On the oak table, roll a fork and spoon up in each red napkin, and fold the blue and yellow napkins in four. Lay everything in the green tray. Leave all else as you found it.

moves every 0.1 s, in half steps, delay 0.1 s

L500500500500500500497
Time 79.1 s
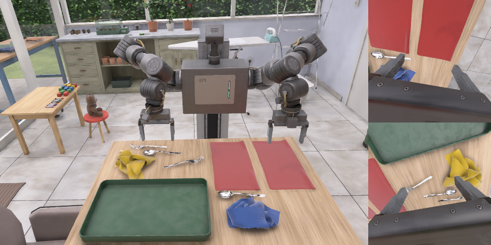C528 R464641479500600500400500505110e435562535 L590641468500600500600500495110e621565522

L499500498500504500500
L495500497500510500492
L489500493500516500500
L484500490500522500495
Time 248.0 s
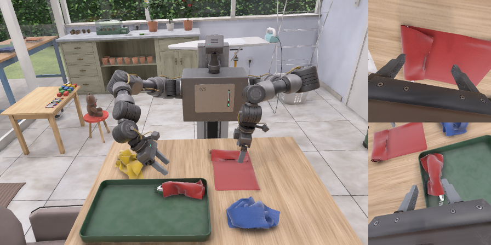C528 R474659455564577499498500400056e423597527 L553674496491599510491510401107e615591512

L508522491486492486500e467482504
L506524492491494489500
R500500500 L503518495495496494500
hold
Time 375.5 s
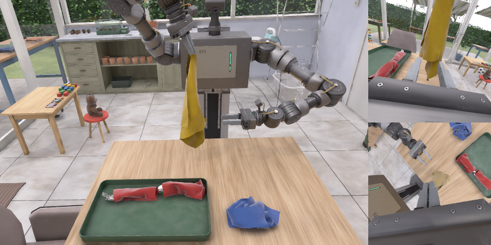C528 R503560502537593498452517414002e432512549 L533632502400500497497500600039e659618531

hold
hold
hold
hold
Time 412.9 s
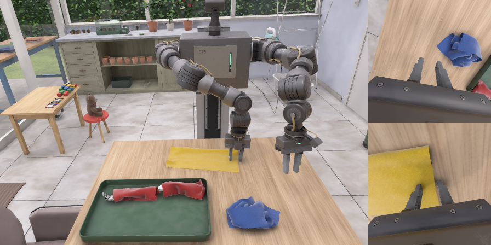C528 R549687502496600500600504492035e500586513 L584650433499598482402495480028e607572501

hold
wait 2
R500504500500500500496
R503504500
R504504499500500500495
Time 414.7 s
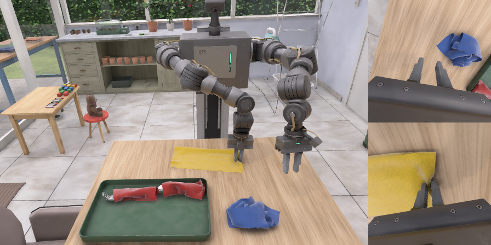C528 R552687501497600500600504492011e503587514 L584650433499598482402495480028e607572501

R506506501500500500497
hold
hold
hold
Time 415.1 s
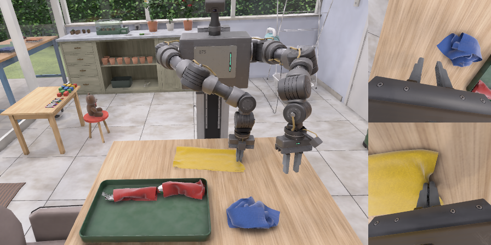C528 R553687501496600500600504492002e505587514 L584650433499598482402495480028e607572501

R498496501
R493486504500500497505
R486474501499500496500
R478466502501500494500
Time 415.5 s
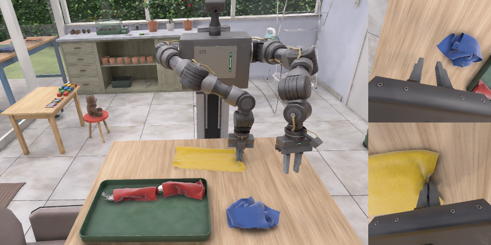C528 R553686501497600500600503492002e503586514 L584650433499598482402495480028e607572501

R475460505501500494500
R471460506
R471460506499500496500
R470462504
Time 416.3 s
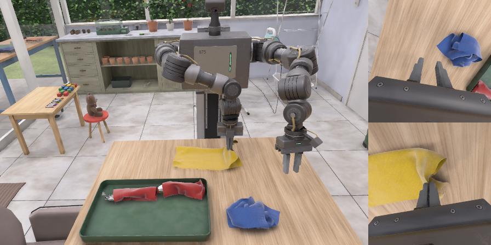C528 R541670503503600500600497492002e486575509 L584650433499598482402495480028e607572501

R465470505500500497500
R468476506500500497500
R475482505
R483488504
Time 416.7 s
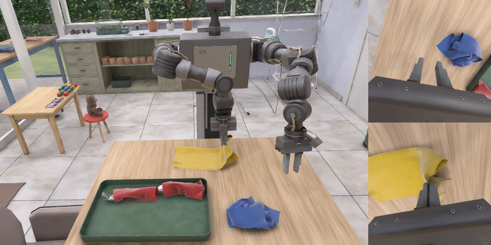C528 R535665504505600500600495492002e477571508 L584650433499598482402495480028e607572501

R491494502
Re498492501
hold
hold
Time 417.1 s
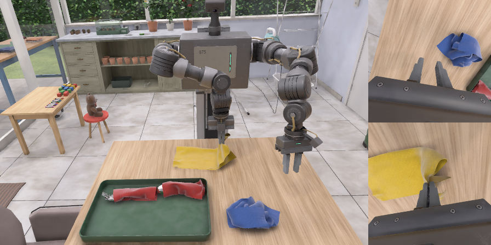C528 R533664504505600500600495492002e474569508 L584650433499598482402495480028e607572501

hold
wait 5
R500500500499500498500
R507504499
R513510497500500497500
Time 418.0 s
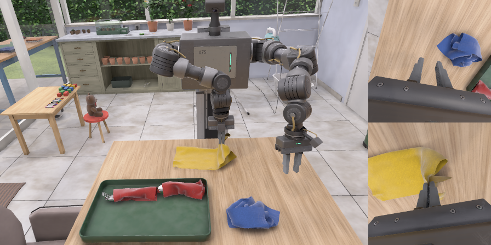C528 R533664504505600500600495492002e474569508 L584650433499598482402495480028e607572501

R522516498
R525520495500500497500
R529524497
R530526496499500496500
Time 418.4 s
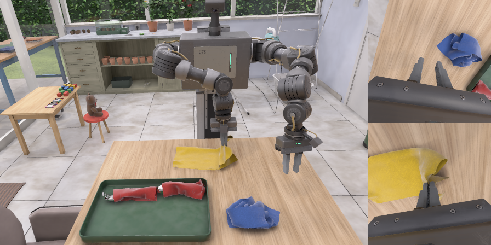C528 R537667504507600500599493492002e478573508 L584650433499598482402495480028e607572501

R530528496499500496500
R529528494499500496500
R529530494499500496500
R527530495
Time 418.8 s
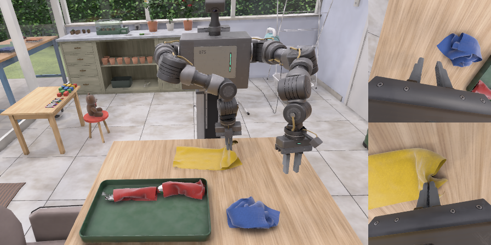C528 R543672503509600500599491492002e482577508 L584650433499598482402495480028e607572501

R526530497500500497500
R526530497499500496500
R526532497499500496500
R525532495499500496500
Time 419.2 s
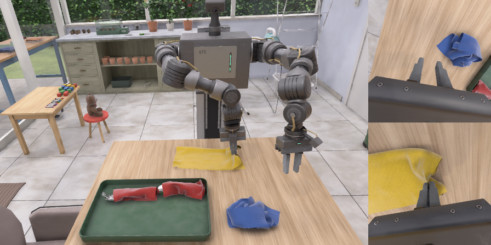C528 R548678502511599500599489492002e486582509 L584650433499598482402495480028e607572501

R520530496
R517526496499500496500
R514520499
R509514498
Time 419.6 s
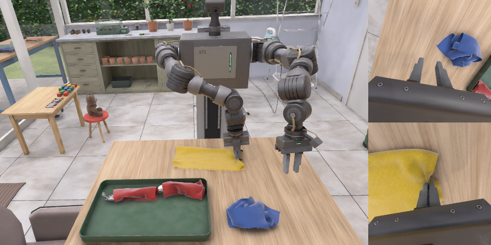C528 R552684501513599499599487492002e489587509 L584650433499598482402495480028e607572501

hold
hold
R501500502
hold
hold
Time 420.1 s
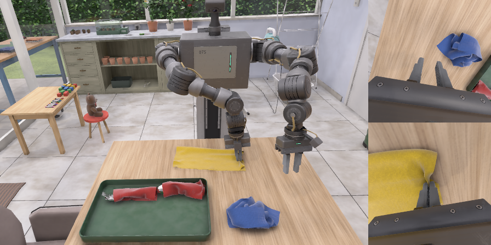C528 R554686501514599499599486492002e490589510 L584650433499598482402495480028e607572501

hold
R503500500500500500510
R507498499500500500518
R512498498
R513498500500500500518 L500500500
R513498500
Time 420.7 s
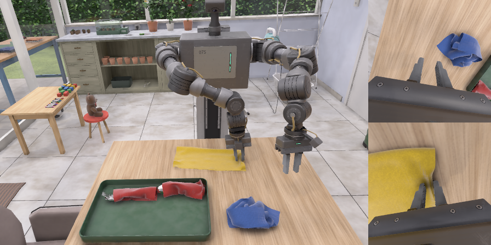C528 R555686501514599499599486492020e491589510 L584650433499598482402495480028e607572501

R512498498500500500504
R509498498
R506498501
R503490500499500498500
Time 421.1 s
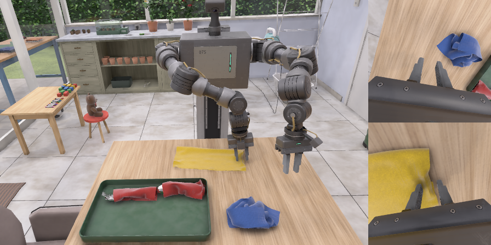C528 R557685501514599499599486492034e494589511 L584650433499598482402495480028e607572501

R500478500499500496500
R494468499499500496500
R492464499499500496500
R486462499e483466496 Le500502500
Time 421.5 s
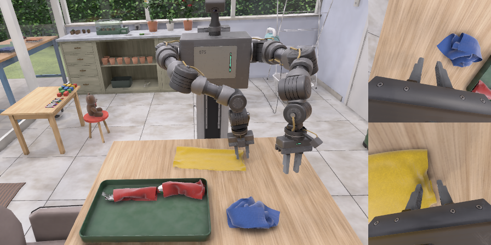C528 R557682501516599499598484492034e492587510 L584650433499598482402495480028e607572501

R482464500501500502500e485464497
R472466497502500506500 Le500498500
R466470497502500509500
R462470492
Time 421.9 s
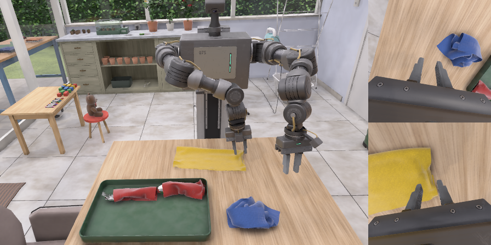C528 R554675501515599499598485492034e488580509 L584650433499598482402495480028e607573501

R463482497501500504500
R466486494501500504500
R476492496
R487496497
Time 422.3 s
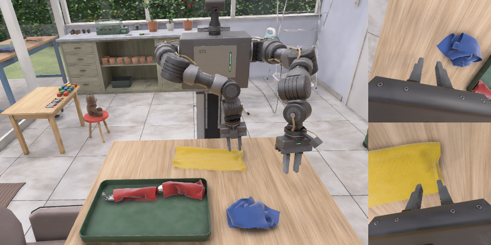C528 R547670499512599499599488492034e484575509 L584650433499598482402495480028e607572501

R494498499
hold
hold
hold
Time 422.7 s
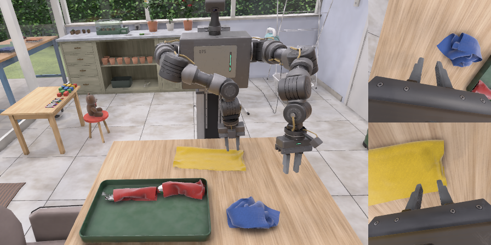C528 R545670499511599499599489492034e483575508 L584650433499598482402495480028e607572501

R484500503
R467500507
R444500510
R431500511
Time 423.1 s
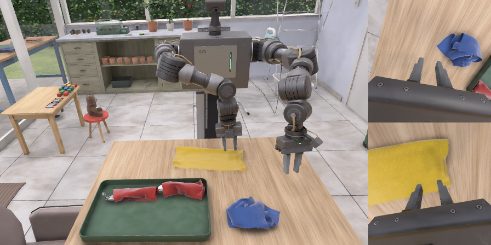C528 R541670500511599499599489492034e480575508 L585650433499598482402495480028e607572501

R421502511
R418502514
R416502515
R416502515
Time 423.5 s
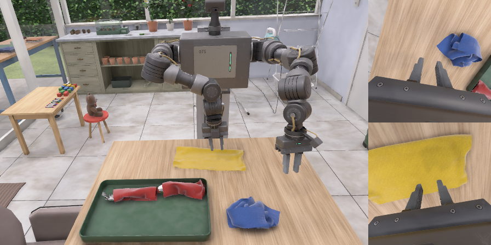C528 R526670502511599499599489492034e466574507 L584650433499598482402495480028e607572501

R415504513
R418506514500500503500
R418510514502502506500
R418516514502502509500
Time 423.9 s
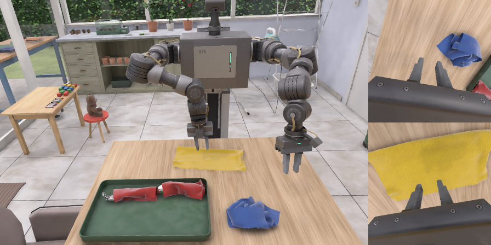C528 R509671504510599499599490492034e450574509 L584650433499598482402495480028e607572501

R419524512502502509500e456502513
R421528511500500510500e456506513
R430528509500500510500e465510511
R439528511501502507503e468516511
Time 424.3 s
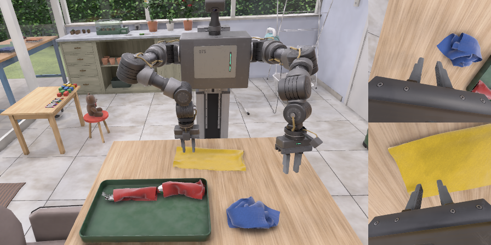C528 R493676506504600500599496491034e440575512 L584650433499598482402495480028e607572501

R455520509501502504500
R467516507501502504500
R483508501
hold
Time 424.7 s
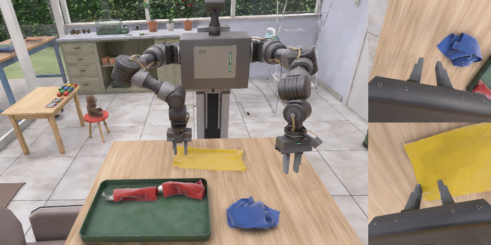C528 R485680508501600500599500490037e434577513 L584650433499598482402495480028e607572501

hold
hold
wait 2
R500512503
R498526504
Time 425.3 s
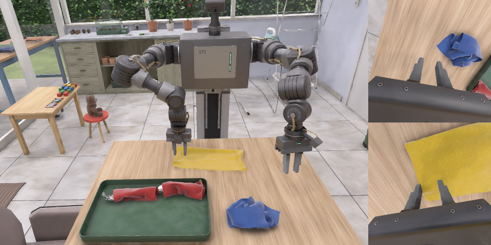C528 R485680508500600500599500489037e434577513 L584650433499598482402495480028e607572501

R498532504
R498528501
R501520502
R501516502
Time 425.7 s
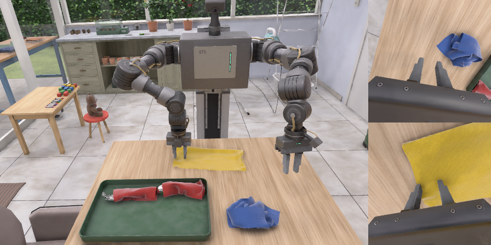C528 R484686508500600501599500489037e434582513 L584650433499598482402495480028e607572501

R502510499
R500506500500500500497
R500506500500498500509
hold
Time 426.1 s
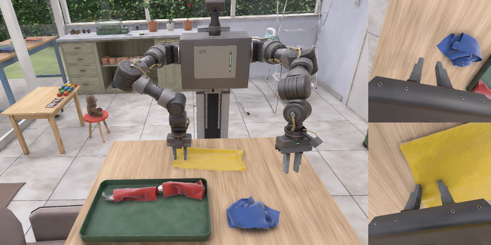C528 R485687508500600500599500489037e435583513 L584650433499598482402495480028e607572501

hold
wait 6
R500504500499500498495
hold
hold
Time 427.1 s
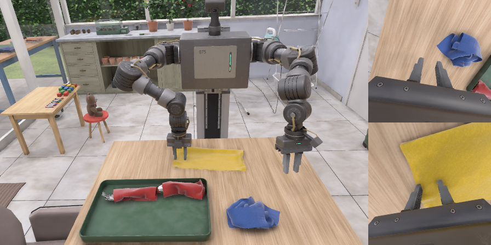C528 R485687508500600500600500490034e435583513 L584650433499598482402495480028e607572501

hold
R500506500502500499495
hold
R500506500502500499497
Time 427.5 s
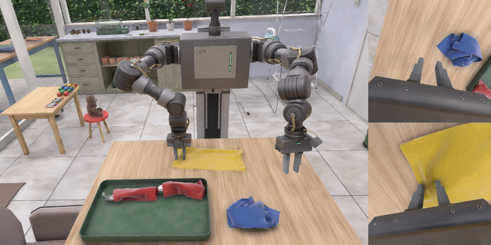C528 R485687508500600500600500490027e434583513 L584650433499598482402495480028e607572501

hold
R500506500500500500497
hold
hold
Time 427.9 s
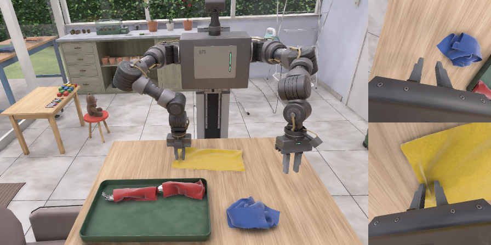C528 R484687508500600500599500490021e435583513 L584650433499598482402495480028e607572501

hold
R501504502500500497495
hold
R500506500500500500497
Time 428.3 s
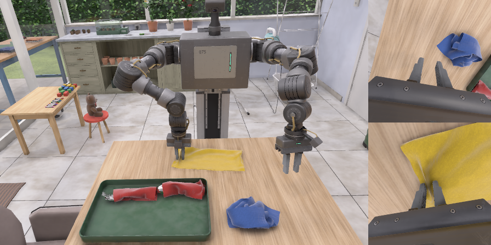C528 R484687508500600500599500490017e434583513 L584650433499598482402495480028e607572501

R500506500500500500500
hold
hold
hold
R501506502500500500495
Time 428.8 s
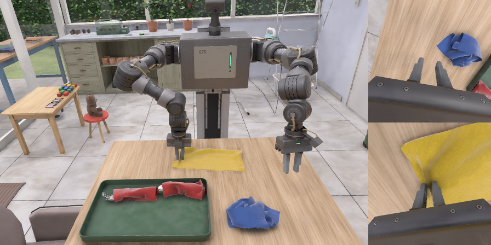C528 R484687508500600500599500490014e434583513 L584650433499598482402495480028e607572501

hold
hold
hold
R500506500502500499497
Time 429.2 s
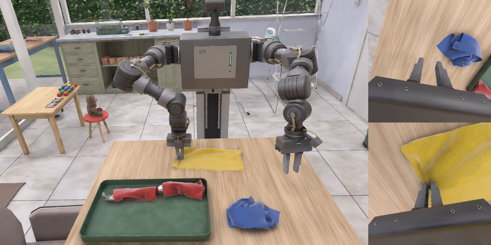C528 R484687508499600500599501490008e435583513 L584650433499598482402495480028e607572501

hold
R500506500502500499497
hold
hold
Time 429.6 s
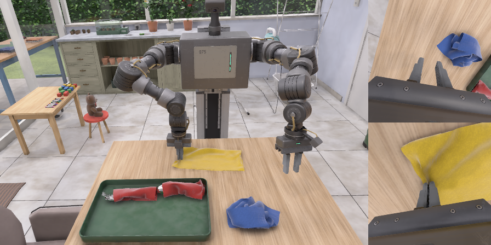C528 R484687508500600500599500490002e435583513 L584650433499598482402495480028e607572501

R500506500499500498504
hold
hold
hold
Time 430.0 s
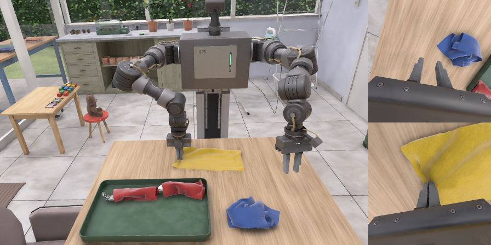C528 R484687508500600500599500490002e434583513 L584650433499598482402495480028e607572501

hold
R503498500
R503490500
R506482501
R507474499
R512470498
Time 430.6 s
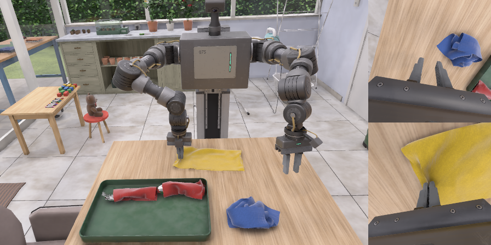C528 R485685508501600500599499490002e434582513 L584650433499598482402495480028e607572501

R516470497
R519472498
R520472496
R522476498
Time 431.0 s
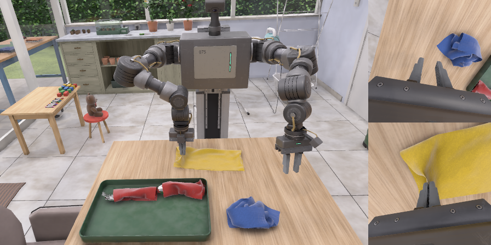C528 R488679508501600500599499490002e436578513 L584650433499598482402495480028e607572501

R520480499
R516486497e522484495
R512490498
R507496499
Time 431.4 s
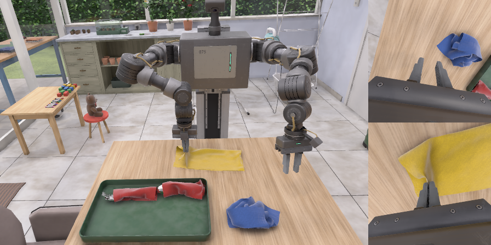C528 R492675507500600500599500490002e439575512 L584650433499598482402495480028e607572501

hold
R500500500
hold
hold
R493504501
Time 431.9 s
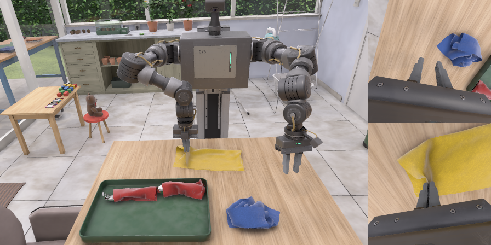C528 R493675507501600500599500490002e440574511 L584650433499598482402495480028e607572501

R486510501
R480518504
R477524504
R477528504
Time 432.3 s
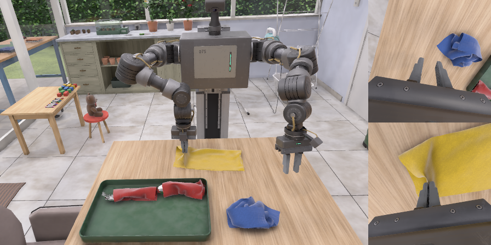C528 R490677508501600500599499490002e439575512 L584650433499598482402495480028e607572501

R478530502
R484530503
R491526502
R494520502
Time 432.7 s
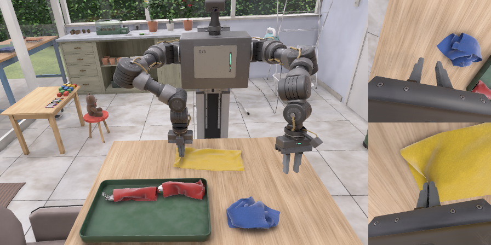C528 R486683508501600500599500490002e435580513 L584650433499598482402495480028e607572501

R496516501500500500510
R497510500
hold
hold
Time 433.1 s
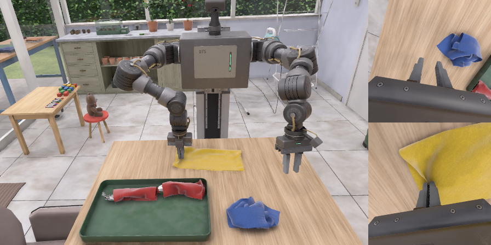C528 R486686508501600500599499490010e435582513 L584650433499598482402495480028e607572501

R500500500500500500516
R503498500
R503498500500500500518
R503498500
